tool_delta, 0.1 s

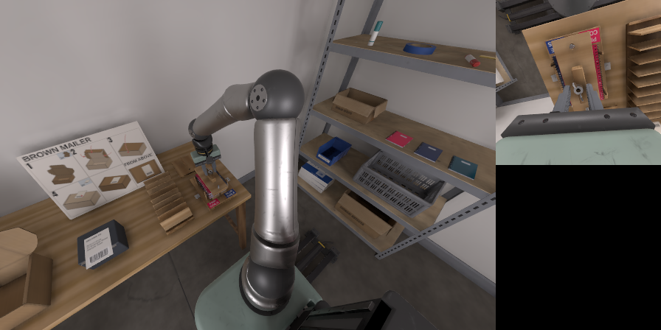R -172 562 501, 0 100 0, -87 0 -49, 30. Base. Camera 1490, 0 72 69, 100 0 0

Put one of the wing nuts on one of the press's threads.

R500500502500500501500 B500500500
